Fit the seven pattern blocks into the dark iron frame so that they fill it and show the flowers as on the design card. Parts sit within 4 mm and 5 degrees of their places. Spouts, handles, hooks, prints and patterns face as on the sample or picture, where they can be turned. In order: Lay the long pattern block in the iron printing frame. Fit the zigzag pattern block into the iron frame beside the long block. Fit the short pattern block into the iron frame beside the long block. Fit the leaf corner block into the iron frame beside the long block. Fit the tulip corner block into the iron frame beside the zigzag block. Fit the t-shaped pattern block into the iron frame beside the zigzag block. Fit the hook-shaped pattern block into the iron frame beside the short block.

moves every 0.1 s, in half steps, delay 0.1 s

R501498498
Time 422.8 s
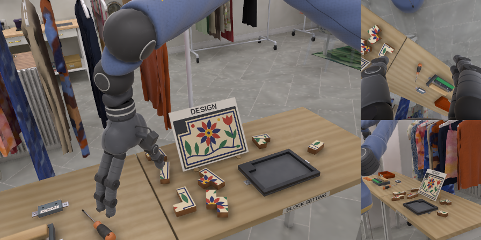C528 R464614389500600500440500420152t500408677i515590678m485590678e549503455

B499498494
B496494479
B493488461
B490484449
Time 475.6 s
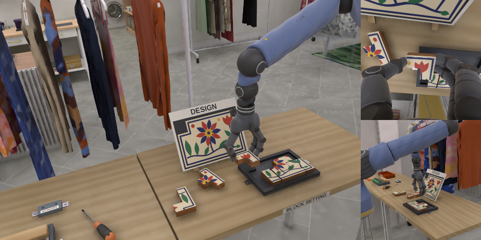C528 R550668487499600500592501538065t500456676i515544678m485544678e638540526

R618498541500502497500e627506521
R613496540
R602498535500502497500
R589500530
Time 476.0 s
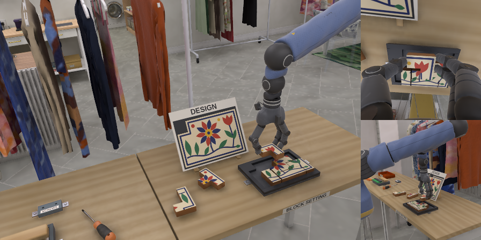C528 R574668496499600500593501537065t500456676i515544678m485544678e665541531

R570508525
R553514518501502498500e556514500
R535516510
R521510505
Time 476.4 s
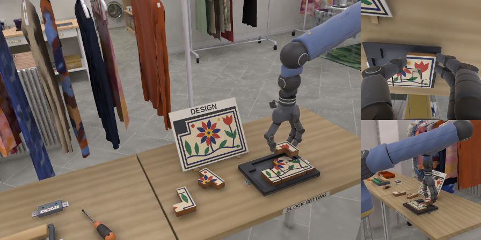C528 R588671501499600500593501536065t500456676i515544678m485544678e683545531

R512504501
hold
hold
hold
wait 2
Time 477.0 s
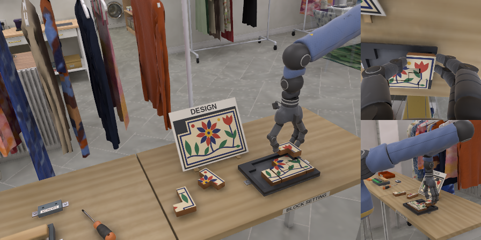C528 R590672502500600500593500536065t500456676i515544678m485544678e686546531

R497496498
hold
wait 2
R501508496
R499518494
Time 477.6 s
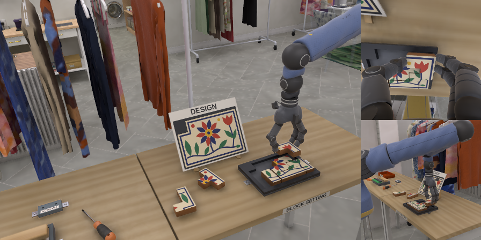C528 R590672502500600500593500536065t500456676i515544678m485544678e685545531

R500520493
R500514490
R500512490
R500510493
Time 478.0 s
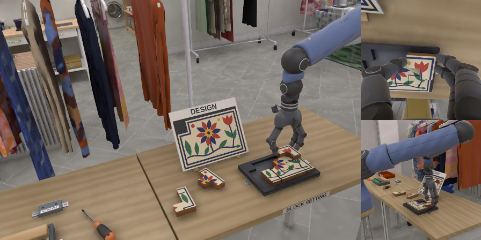C528 R590676501500600500593500536065t500456676i515544678m485544678e684548532

R501510498
R503510500
R503508500
R501506498
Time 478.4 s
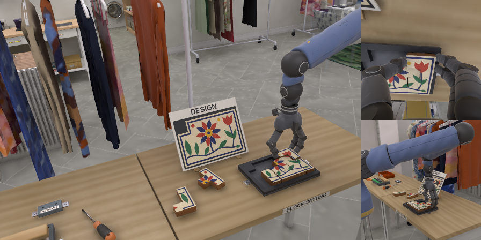C528 R590679501500600500593500536065t500456676i515544678m485544678e683550533

R501502498
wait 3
Rt500509499i500493499m500493499
Rt500503500i500498500m500498500
Rt500499500i500501500m500501500
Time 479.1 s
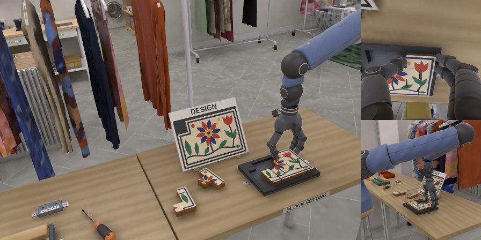C528 R590680501500600500593500536065t500455676i515544678m485544678e683550533

Rt500498500i500503500m500503500
Rt500497500i500504500m500504500
R500496497t500496500i500505500m500505500
Rt500496500i500505500m500505500
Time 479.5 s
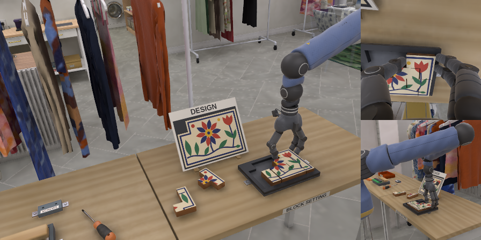C528 R591680501500600500593500536070t500453677i515545678m485545678e683550533

hold
Rt500499500i500501500m500501500
hold
hold
R500484497t500508500i500492500m500492500
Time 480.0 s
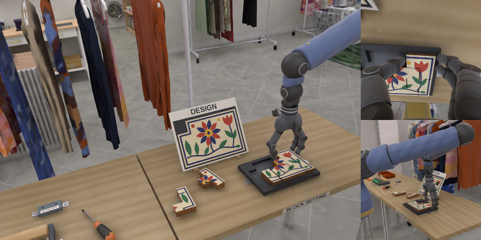C528 R591680501500600500593500536078t500449677i515550678m485550678e684550533

R500470497t500512500i500488500m500488500e511484495
R493452495t500512500i500488500m500488500e507474493
R483446493500498500500t500501500i500499500m500499500e497472493
R462460488500496500500t500505499i500496499m500496499e471478497
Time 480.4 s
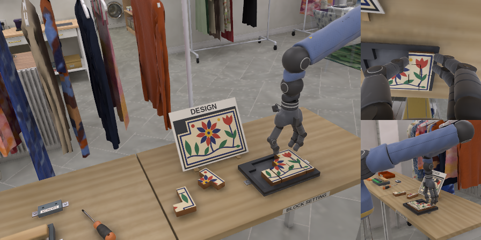C528 R590673501499600500593501536056t500460677i515539678m485539678e684547532

R438480484500494500500t500501500i500499500m500499500e440486499
R413494478498492499500t500506499i500495499m500495499e410492500
R396498474500492500500t500508498i500493499m500493499e392494498
R387498470502490501500t500501500i500499500m500499500e383498493
